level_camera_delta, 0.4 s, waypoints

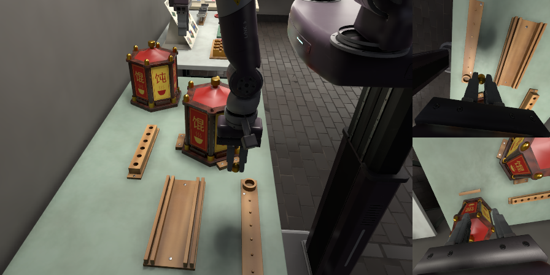R -77 320 1084, -1 100 1, -9 1 -100, 49. L 75 470 533, 0 100 -1, -100 0 8, 17. Base. Camera 646, 1 59 81, 100 -1 0

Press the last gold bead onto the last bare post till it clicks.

R500500501500500500500 L465426644501500500483 B500500500
